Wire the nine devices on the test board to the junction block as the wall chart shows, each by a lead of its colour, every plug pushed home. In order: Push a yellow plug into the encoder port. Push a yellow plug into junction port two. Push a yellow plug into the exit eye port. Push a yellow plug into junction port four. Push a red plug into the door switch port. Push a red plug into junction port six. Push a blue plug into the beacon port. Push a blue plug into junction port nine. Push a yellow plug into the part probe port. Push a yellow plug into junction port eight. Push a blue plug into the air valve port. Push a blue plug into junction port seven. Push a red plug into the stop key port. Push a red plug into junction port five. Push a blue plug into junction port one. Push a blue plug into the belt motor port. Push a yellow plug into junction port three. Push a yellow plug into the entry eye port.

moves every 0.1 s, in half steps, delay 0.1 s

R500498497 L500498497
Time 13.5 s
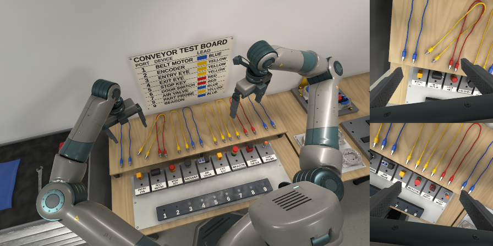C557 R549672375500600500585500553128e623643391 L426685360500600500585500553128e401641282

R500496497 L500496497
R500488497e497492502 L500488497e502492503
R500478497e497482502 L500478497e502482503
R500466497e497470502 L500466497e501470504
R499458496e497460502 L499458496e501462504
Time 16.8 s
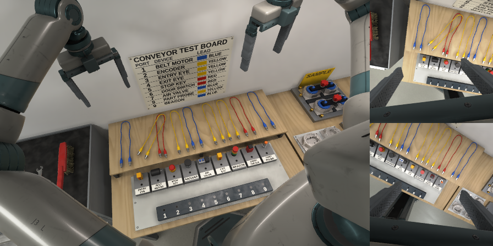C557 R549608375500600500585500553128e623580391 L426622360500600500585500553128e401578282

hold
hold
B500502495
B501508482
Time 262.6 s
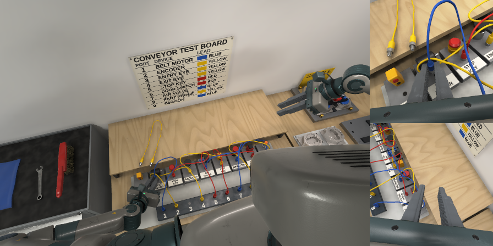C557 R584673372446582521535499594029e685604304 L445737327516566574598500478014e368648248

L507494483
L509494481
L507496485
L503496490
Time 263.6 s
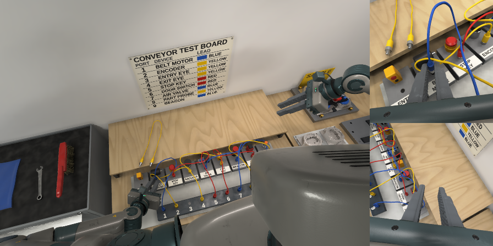C557 R584673372446582521535499594029e685604304 L447736324516566574598500478014e368648247

L502508499
L502510499e501504509
L500512497e501504509
L500512497
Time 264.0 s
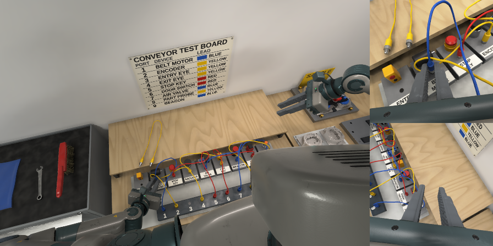C557 R584673372446582521535499594029e685604304 L447737324516565574598500478014e369649247

L500514497499500498500
L500516497499500498500
L500518497
L500522497
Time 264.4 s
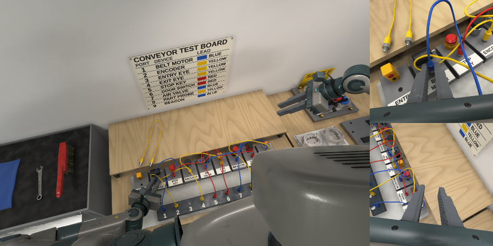C557 R584673372446582521535499594029e685604304 L447739324517565574598500478014e369650247

L500524497
hold
L499520498
L499514498
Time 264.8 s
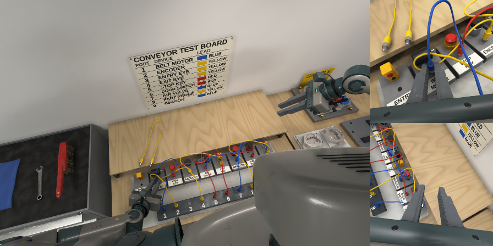C557 R584673371446582521535499594029e684604304 L447739324517563576598500478014e370651247

L499510498
L499504498
L499502498
hold
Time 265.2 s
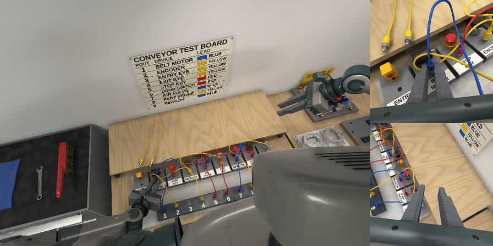C557 R584673372446582521535499594029e684604304 L447739324517564575598500478014e369650247

hold
hold
L499488498
L499478496498500501500
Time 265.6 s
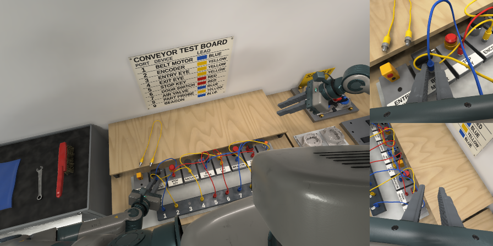C557 R584673372446582521535499594029e685604304 L447739324517565574598500478014e369650247

L503476483
L505482469
L507498471
L506506484
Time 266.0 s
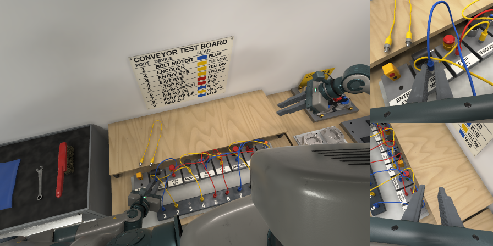C557 R584673372446582521535499594029e685604304 L448736321516566574598500478014e368648245

L510508503
L516504516
L513500525e505510528
L505498528
